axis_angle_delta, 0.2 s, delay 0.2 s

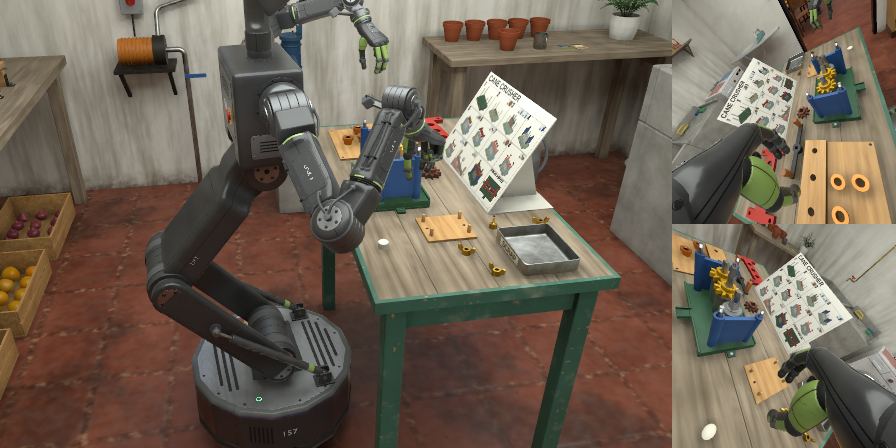R 327 -308 1001, -1 0 -100, 86 52 -1, 46, tips 15 16 125, 24 77 125, 6 77 125, -10 40 66, -21 39 59. L 439 338 1059, -1 0 -100, -47 88 0, 45, tips 15 -17 124, 24 -77 125, 6 -77 125, -10 -40 66, -21 -39 60. Base. Camera -232 -1501 1615, 25 83 -50, 96 -29 0

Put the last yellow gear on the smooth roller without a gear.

right position: -5.3 -7.5 -3.4; rotation: -0.07 0.14 -0.99 3.7; gripper: 4.6; thumb: 0.0 0.0 0.0; middle: 0.0 0.0 0.0; ring: 0.0 0.0 0.0; little: 0.1 0.0 0.0
left position: -0.1 -0.1 0.1; rotation: 0.63 -0.78 0.02 0.1; gripper: 4.5; thumb: 0.0 0.0 0.0; index: 0.0 0.0 0.0; middle: 0.0 0.0 0.0; ring: 0.0 0.0 0.0; little: 0.1 0.0 0.0
base: 0.0 0.0 0.0
